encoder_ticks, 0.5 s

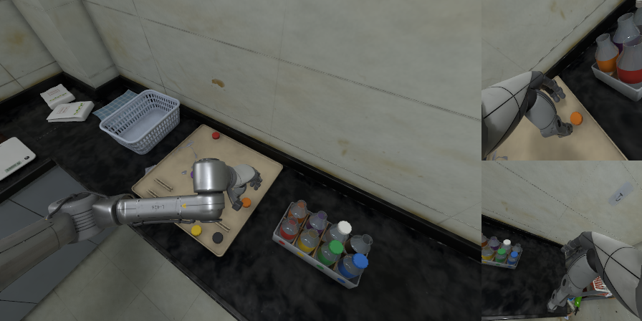R joints 81 56 -44 100 -113 96 -126, 631 -151 1207, 0 0 -100, 100 0 0, 104, tips 9 -10 133, 25 112 135, 7 113 135, -11 113 131. L joints 22 43 -28 106 21 -76 49, 650 347 843, -1 0 -100, -98 -18 1, 57, tips 13 -14 134, 25 -87 136, 7 -88 135, -11 -44 71. Torso joints 746. Base. Camera 451 71 1470, 33 50 -80, 81 -58 -3
2973,2690,1550,3188,762,3144,616,104,9,-10,133,25,112,135,7,113,135,-11,113,131,2295,2536,1730,3251,2291,1181,2608,57,13,-14,134,25,-87,136,7,-88,135,-11,-44,71,746,0,0,2048

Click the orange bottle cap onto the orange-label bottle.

2974,2689,1550,3188,762,3145,616,104,9,-10,133,25,112,135,7,113,135,-11,113,131,2277,2525,1724,3225,2265,1216,2610,57,12,-14,134,26,-87,136,7,-88,135,-11,-44,72,746,0,0,2048
